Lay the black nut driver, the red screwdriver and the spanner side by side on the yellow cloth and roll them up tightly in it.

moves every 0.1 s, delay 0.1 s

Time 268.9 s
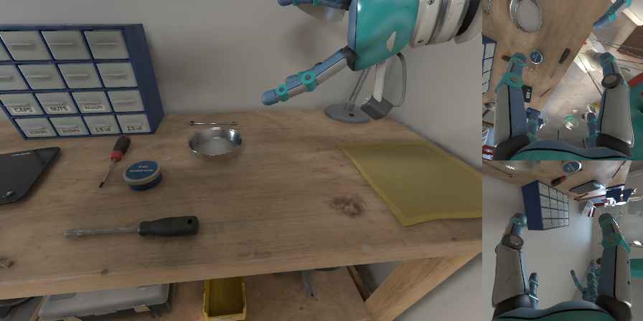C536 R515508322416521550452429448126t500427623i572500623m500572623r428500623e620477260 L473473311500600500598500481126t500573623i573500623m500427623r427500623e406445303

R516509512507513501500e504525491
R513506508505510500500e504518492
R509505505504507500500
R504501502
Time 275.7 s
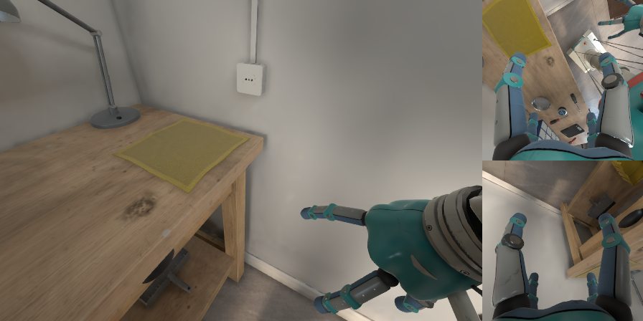C536 R536563282486591538432463563126t500427623i572500623m500572623r428500623e556550201 L474473311500600500598500480126t500573623i573500623m500427623r427500623e407445304

R499499499500499500500 B498464487
B499463494
B509462500
B522462506
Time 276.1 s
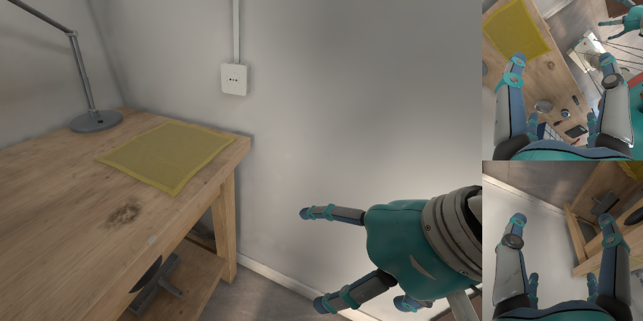C536 R535563282485591538431463562126t500427623i572500623m500572623r428500623e557551202 L473473310500600500598500481126t500573623i573500623m500427623r427500623e407445306

B529463516
R501500506 B525464520
L498499500 B512464521
hold
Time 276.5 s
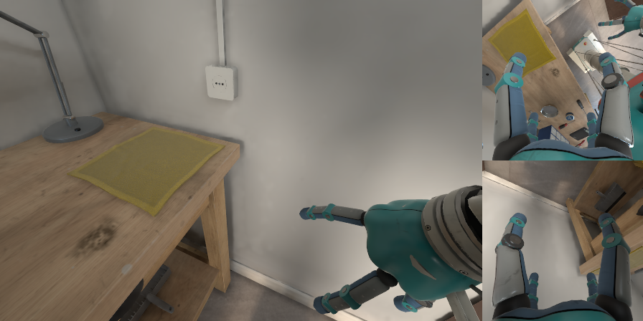C536 R535563282485592537431463562126t500427623i572500623m500572623r428500623e557550200 L473474311500600499598500481126t500573623i573500623m500427623r427500623e405444300

R498496492
hold
hold
R502501505
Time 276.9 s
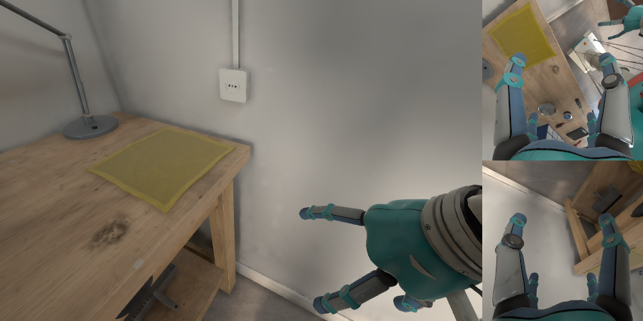C536 R535563282485591538431463562126t500427623i572500623m500572623r428500623e557551202 L473473310500600501598500481126t500573623i573500623m500427623r427500623e406445304

hold
hold
hold
hold
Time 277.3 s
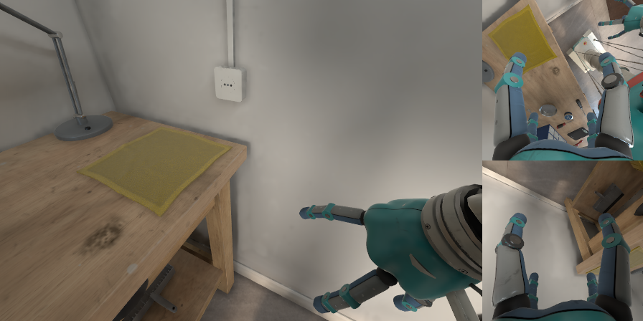C536 R535563282485591538431463562126t500427623i572500623m500572623r428500623e557551202 L473473310500600500598500481126t500573623i573500623m500427623r427500623e406445304

Rt500503500i497500500m500497500r503500500 L489506501500499500500t500497500i497500500m500503500r503500500e485496493 B500500500
Rt500512500i489500500m500489500r511500500 L474513495500498500500t500488500i488500500m500512500r512500500e469491484
Rt500512500i488500500m500488500r512500500 L458520493500497500500t500488500i488500500m500512500r512500500e455497477
R500498497t500510499i490500499m500490499r510500499 L450526491500497500500t500490500i489500500m500511500r511500500e449507473
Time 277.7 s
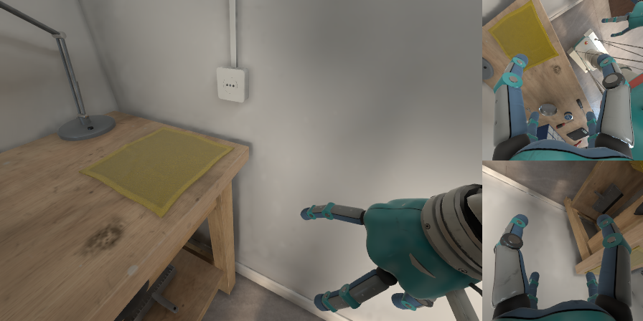C536 R536563282485591538431463562116t500435624i565500624m500565624r435500624e557550200 L466478310500600500598500483116t500565624i565500624m500435624r435500624e394443297

Rt500506499i490500499m500490499r510500499 L446529489500496500500t500494500i489500500m500511500r511500500e448513468
Rt500505500i489500500m500489500r511500500 L443530491500496500500t500495500i489500500m500511500r511500500e448513461
R500499501t500505500i488500500m500488500r512500500 L443531492500496500500t500495500i489500500m500511500r511500500e451511455
Rt500506500i488500500m500488500r512500500 L443530492500495500500t500494500i489500500m500511500r511500500
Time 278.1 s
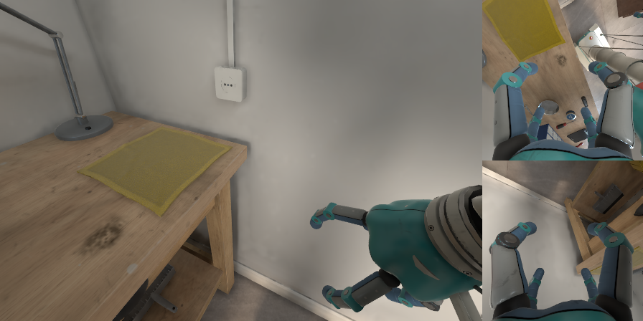C536 R536563282485591538431463562094t500444623i552500623m500552623r448500623e557550201 L443490307500600500599500488094t500556624i552500624m500449624r448500624e372448282

Rt500507500i488500500m500488500r512500500 L443530490500495500500t500493500i489500500m500511500r511500500
R499499499t500508500i488500500m500488500r512500500 L443530490500496500500t500492500i489500500m500511500r511500500
Rt500509500i488500500m500488500r512500500 L443530491500496500500t500491500i488500500m500512500r512500500
Rt500509500i488500500m500488500r512500500 L442530492500495500500t500491500i488500500m500512500r512500500
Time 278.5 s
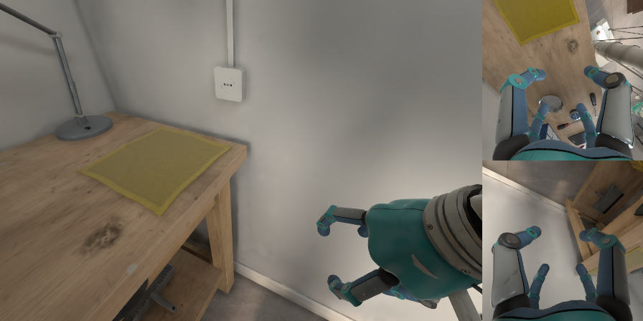C536 R536563282485591538431463562071t500453623i538500623m500538623r462500623e557550201 L418504304500600500600500494073t500547624i539500624m500461624r461500624e358447259

Rt500512500i495500500m500495500r505500500 L443530492501495501500t500489500i488500500m500512500r512500500
Rt500512500i495500500m500495500r505500500 L443530491501496501500t500488499i494500499m500506499r506500499
Rt500512500i496500500m500496500r504500500 L444530491500496500500t500487499i495500499m500505499r505500499
Rt500503499i491500498m500491498r509500498 L443530491500496500500t500496499i493500498m500507498r507500498
